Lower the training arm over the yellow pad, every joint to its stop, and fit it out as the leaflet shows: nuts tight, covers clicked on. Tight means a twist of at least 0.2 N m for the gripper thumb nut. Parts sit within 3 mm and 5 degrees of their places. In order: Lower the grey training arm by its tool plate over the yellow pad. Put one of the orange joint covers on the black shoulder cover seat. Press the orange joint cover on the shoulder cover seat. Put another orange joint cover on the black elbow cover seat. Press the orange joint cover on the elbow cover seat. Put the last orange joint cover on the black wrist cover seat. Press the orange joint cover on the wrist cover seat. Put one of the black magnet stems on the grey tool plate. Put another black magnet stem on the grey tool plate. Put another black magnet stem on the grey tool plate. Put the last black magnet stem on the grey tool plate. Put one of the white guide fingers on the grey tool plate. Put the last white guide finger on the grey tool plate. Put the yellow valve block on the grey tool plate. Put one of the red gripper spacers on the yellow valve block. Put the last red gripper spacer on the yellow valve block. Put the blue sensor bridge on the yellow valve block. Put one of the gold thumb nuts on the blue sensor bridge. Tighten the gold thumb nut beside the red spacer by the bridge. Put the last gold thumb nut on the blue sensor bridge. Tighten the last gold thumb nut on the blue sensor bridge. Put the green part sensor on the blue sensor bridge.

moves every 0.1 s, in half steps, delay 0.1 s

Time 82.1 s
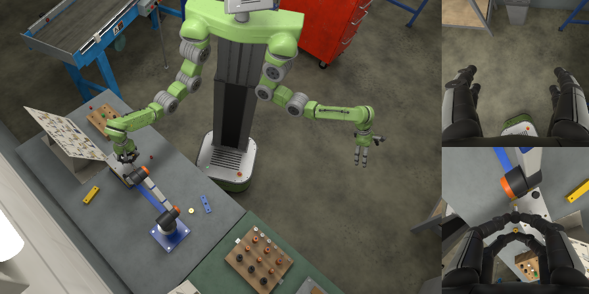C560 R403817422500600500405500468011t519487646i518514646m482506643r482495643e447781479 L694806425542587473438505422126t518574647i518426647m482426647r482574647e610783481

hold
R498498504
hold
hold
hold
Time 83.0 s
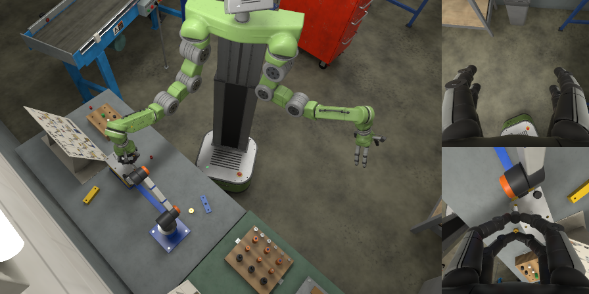C560 R403820422501600501405501468011t519487646i518514646m482506643r482495643e447783479 L694806425542587473438505422126t518574647i518426647m482426647r482574647e610783481

R500520504
R500514502
R498518502
R500524502
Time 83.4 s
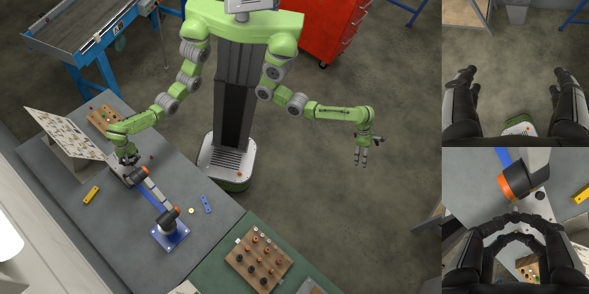C560 R403825422501600501405501468011t519487646i518514646m482506643r482495643e448785480 L694806425542587473438505422126t518574647i518426647m482426647r482574647e610783481

R500532502
R500540502
R498538502
R500532502
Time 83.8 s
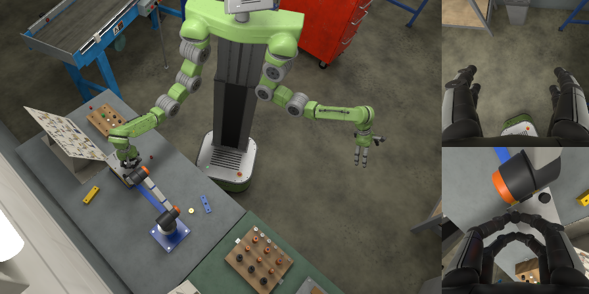C560 R403833422501600501405501468011t519487646i518514646m482506643r482495643e448789480 L694806425542587473438505422126t518574647i518426647m482426647r482574647e610783481

R500522504
R500512504
R500504502
hold
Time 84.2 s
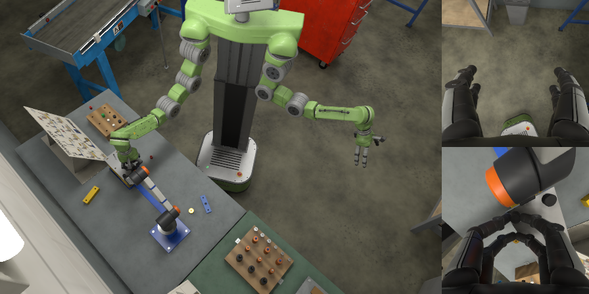C560 R403837422501600501405501468011t519487646i518514646m482506643r482495643e448792481 L694806425542587473438505422126t518574647i518426647m482426647r482574647e610783481

hold
hold
Rt500509497i500486495m500491496r500509496
Rt500499500i500499500m500499500r500501500
R498496504i500501500m500501500r500499500
